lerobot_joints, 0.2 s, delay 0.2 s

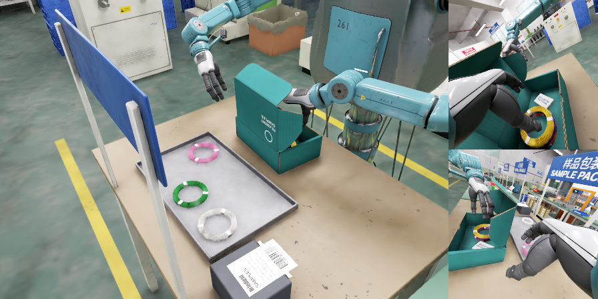R joints 39 58 -42 94 109 -58 -30, 444 -230 140, -23 41 -88, 67 72 16, 72, tips 15 3 125, 21 90 125, 4 90 125. L joints 52 40 -78 119 49 -37 17, 364 -10 116, -1 -33 -94, -44 85 -29, 82, tips 15 1 124, 22 -96 125, 4 -95 125. Torso joints 364. Base. Camera 958 603 657, -41 -68 -61, -83 56 -6
{"right_j1.pos": 38.8, "right_j2.pos": 58.2, "right_j3.pos": -42.3, "right_j4.pos": 94.2, "right_j5.pos": 109.4, "right_j6.pos": -57.8, "right_j7.pos": -29.8, "right_grip.pos": 75, "right_thumb_x.pos": 15.1, "right_thumb_y.pos": 3.3, "right_thumb_z.pos": 124.7, "right_index_x.pos": 20.9, "right_index_y.pos": 90.1, "right_index_z.pos": 125.4, "right_middle_x.pos": 4.2, "right_middle_y.pos": 90.1, "right_middle_z.pos": 125.1, "left_j1.pos": 52.3, "left_j2.pos": 39.7, "left_j3.pos": -77.7, "left_j4.pos": 118.8, "left_j5.pos": 49.3, "left_j6.pos": -36.6, "left_j7.pos": 16.7, "left_grip.pos": 85, "left_thumb_x.pos": 14.6, "left_thumb_y.pos": 1.4, "left_thumb_z.pos": 124.4, "left_index_x.pos": 21.5, "left_index_y.pos": -95.9, "left_index_z.pos": 125.4, "left_middle_x.pos": 4.1, "left_middle_y.pos": -95.1, "left_middle_z.pos": 125.1, "t1.pos": 364.0, "forward.pos": 0.0, "left.pos": 0.0, "turn_left.pos": 0.0}

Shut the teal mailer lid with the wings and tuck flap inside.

{"right_j1.pos": 48.6, "right_j2.pos": 50.2, "right_j3.pos": -47.9, "right_j4.pos": 86.7, "right_j5.pos": 105.5, "right_j6.pos": -68.3, "right_j7.pos": -21.2, "right_grip.pos": 75, "right_thumb_x.pos": 15.2, "right_thumb_y.pos": 3.2, "right_thumb_z.pos": 124.7, "right_index_x.pos": 20.8, "right_index_y.pos": 90.3, "right_index_z.pos": 125.4, "right_middle_x.pos": 4.2, "right_middle_y.pos": 90.3, "right_middle_z.pos": 125.1, "left_j1.pos": 57.4, "left_j2.pos": 52.2, "left_j3.pos": -81.1, "left_j4.pos": 117.0, "left_j5.pos": 99.3, "left_j6.pos": -23.6, "left_j7.pos": -32.2, "left_grip.pos": 86, "left_thumb_x.pos": 14.7, "left_thumb_y.pos": 0.5, "left_thumb_z.pos": 124.4, "left_index_x.pos": 21.5, "left_index_y.pos": -96.2, "left_index_z.pos": 125.5, "left_middle_x.pos": 4.1, "left_middle_y.pos": -95.5, "left_middle_z.pos": 125.4, "t1.pos": 362.5, "forward.pos": 0.0, "left.pos": 0.1, "turn_left.pos": 0.0}
